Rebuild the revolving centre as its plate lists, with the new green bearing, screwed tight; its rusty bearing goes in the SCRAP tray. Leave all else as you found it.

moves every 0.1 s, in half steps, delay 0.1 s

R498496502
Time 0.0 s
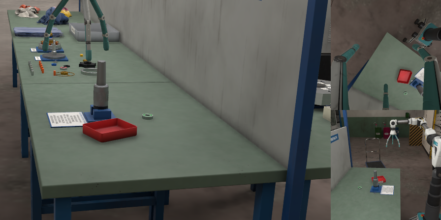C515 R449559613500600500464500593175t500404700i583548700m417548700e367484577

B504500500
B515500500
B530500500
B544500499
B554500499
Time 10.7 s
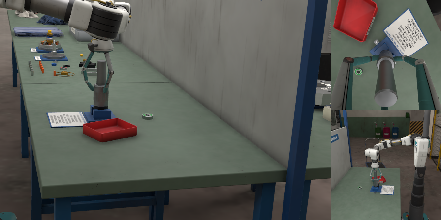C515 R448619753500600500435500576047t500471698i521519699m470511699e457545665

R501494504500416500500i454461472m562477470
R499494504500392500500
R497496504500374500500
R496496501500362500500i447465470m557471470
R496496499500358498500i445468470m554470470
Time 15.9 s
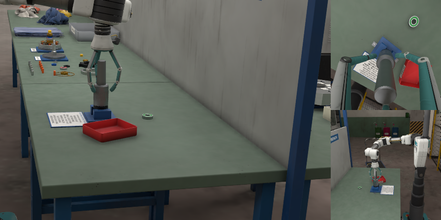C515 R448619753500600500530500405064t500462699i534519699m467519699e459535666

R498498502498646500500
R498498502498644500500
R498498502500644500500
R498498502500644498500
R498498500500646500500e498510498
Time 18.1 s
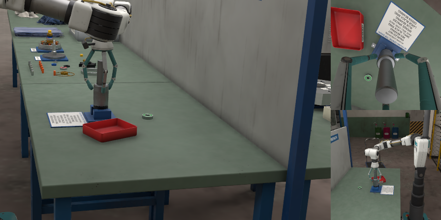C515 R448619753500600500470500595058t500465699i531518699m469518699e457546665

R496498499498462500500t500502500i498499500m502499500
R496498499500436500500t500504500i496498500m504498500
R498498500500404500500t500501500e505480495
R498498500500380500500t500507498i489492497m513494497
R498498502500364500500t500514497i482487495m521490494
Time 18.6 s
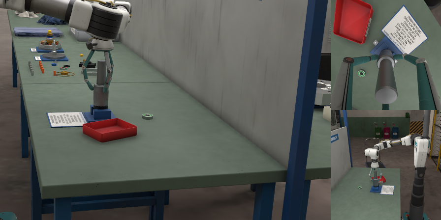C515 R448618753500600500447500585051t500468699i528517699m472515699e458545665

R498498502500358500500t500515497i480486494m523489493
R498498502500356500500i481487494
R498498500500356500500
R496498499500354500500
R498498500500354500500
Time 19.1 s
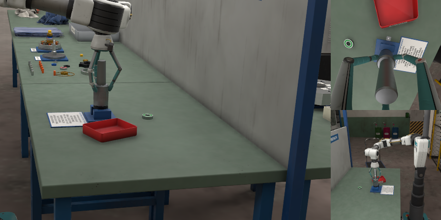C515 R448619753500600500400500494048t500470699i526516699m473515699e459541665

R498498500500354500500
R498498500500356500500e503482496
R498498500500356500500m523491493
R498498500500354498500
R498498500500354500500
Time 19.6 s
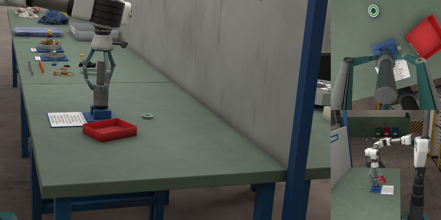C515 R448618753500600500455500411048t500470699i526516699m473515699e459537666

R498498500500354500500
R498498500500356500500
R498498500500356500500
R498498500500354500500
R498498500500354500500e502482500
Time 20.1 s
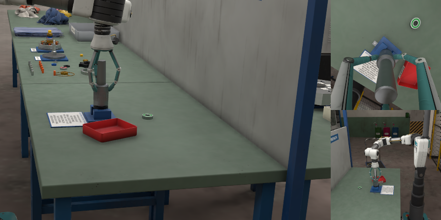C515 R448618753500600500554500416048t500470699i527515699m474515699e459535666

R498498500500354500500
R498498502500356500500
R498498502500356500500
R498498502500354500500
R498498502500354500500
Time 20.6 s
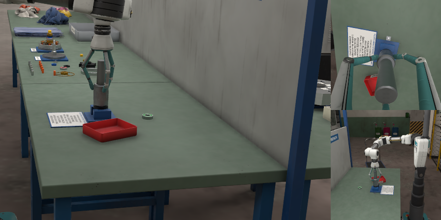C515 R448618753500600500600500504048t500470699i527515699m474515699e460532666

R498498502500354498500
R498498502500354498500
R498498502500362498500
R498498502498402500500
R498498502498446500500
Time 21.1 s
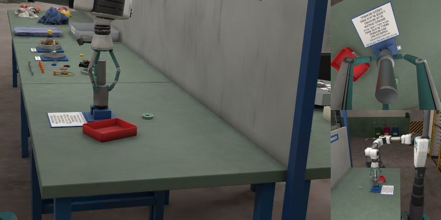C515 R448618753500600501547500588048t500470699i527515699m474515699e460530666

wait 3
Rt500514496i479488494m521490494
Rt500507499i489494498m511495498
Rt500500501i500500501m501500500
R498498502500504500500t500499500i501500500m499500500
R498498502500510500500t500499500i501501500m499501500
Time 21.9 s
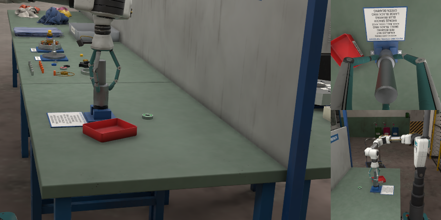C515 R448618753500600500525500597050t500469699i528516700m473516699e460530667

R498498502500526500500t500498499i501501499m499501499
R498498502500550500500t500498500i502501500m498501500
R498498502500580498500t500495500i504502500m496502500
R498498502500610498500m496502501e500500498
R496498501500630498500i502502500
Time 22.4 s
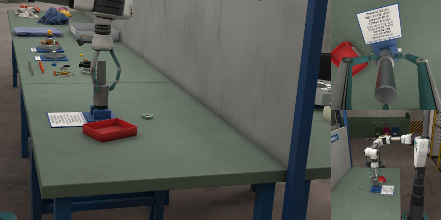C515 R448618753500600500548500588057t500465699i531517699m470518699e460530667

R498498502500640500500m498501500
R498498502500644500500t500499501
R498498500500644500500m499500500
R498498500500644500500
R496498501500644500500
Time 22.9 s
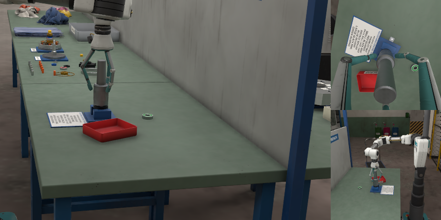C515 R448618753500600500600500509064t500461700i533519699m467519699e460532667

R496498501500646500500
R498498502500646498500
R498498502500646498500
R498498500500644498500e499506496
R498498500500644500500
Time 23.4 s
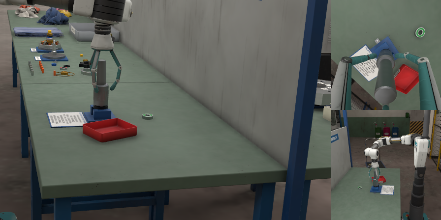C515 R448618753500600500558500418064t500461700i533519699m467519699e460535666

R498498502500644500500
R498498502500646500500
R498498502500646500500
R496498501500644500500
R496498501500644500500
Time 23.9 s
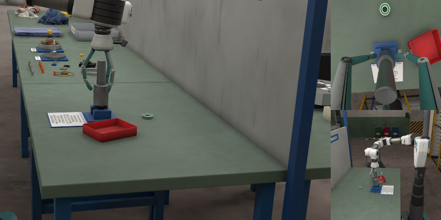C515 R448618753500600500459500409064t500461700i533519699m467519699e459537666

R498498500500644500500
R498498500498646500500
R498498502500646500500e496514497
R498498502500646500500
R498498502500644498500
